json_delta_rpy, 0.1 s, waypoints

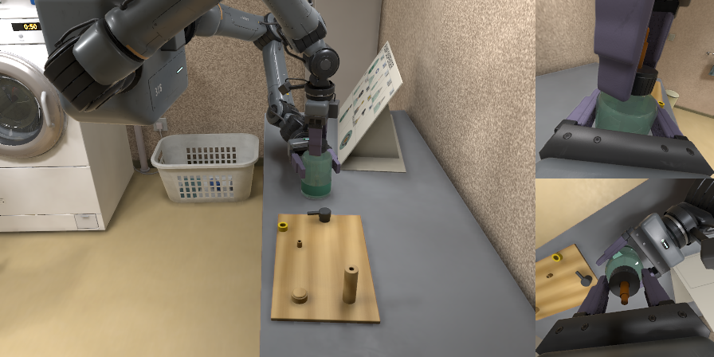R 416 76 937, 0 0 -100, 11 99 0, 57. L 423 57 880, 40 -91 -6, -91 -40 0, 79. Base. Camera 486 -965 1454, -16 85 -51, 98 17 -2

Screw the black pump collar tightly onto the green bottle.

{"right": {"position": {"x": -0.5, "y": 0.1, "z": 0.9}, "rotation": {"roll": 0.0, "pitch": 0.0, "yaw": -0.2}, "grip": 0.39}, "left": {"position": {"x": -0.1, "y": 0.4, "z": 0.1}, "rotation": {"roll": 0.3, "pitch": 0.1, "yaw": 0.1}, "grip": 0.74}, "base": {"forward": 0.2, "left": 0.1, "turn_left": 0.0}}
